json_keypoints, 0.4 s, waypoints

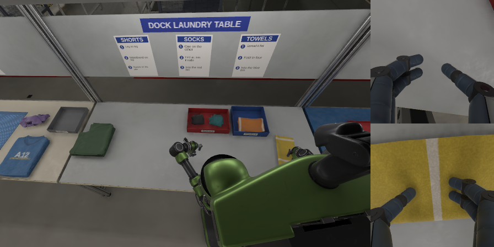R 314 -445 27, 0 0 -100, -94 34 0, 50, tips 0 -34 145, 12 33 147, -12 33 147. L 444 235 137, 12 -32 -94, 33 -88 34, 28, tips 0 23 145, 12 -22 146, -12 -22 146. Base. Camera -43 331 1248, 55 -4 -83, -14 -99 -5
{"right": {"points": [314.2, -444.5, 146.8, 347.0, -456.7, 26.8, 281.5, -432.7, 26.7], "thumb": [0.0, -34.0, 145.4], "index": [11.5, 32.8, 146.8], "middle": [-11.5, 32.7, 146.6]}, "left": {"points": [429.5, 273.2, 250.1, 452.0, 213.8, 145.6, 436.6, 255.7, 129.2], "thumb": [0.0, 22.8, 145.4], "index": [11.5, -21.9, 146.4], "middle": [-11.5, -21.8, 146.4]}, "base": [0.0, 0.0, 0.000]}

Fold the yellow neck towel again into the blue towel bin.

{"right": {"points": [314.1, -444.5, 141.9, 347.0, -456.7, 21.9, 281.3, -432.6, 21.8], "thumb": [0.0, -34.0, 145.3], "index": [11.5, 32.5, 146.7], "middle": [-11.5, 32.8, 146.5]}, "left": {"points": [429.5, 273.1, 250.1, 452.1, 213.5, 145.6, 436.6, 255.6, 129.2], "thumb": [0.0, 23.0, 145.9], "index": [11.5, -21.5, 146.2], "middle": [-11.5, -21.5, 146.3]}}
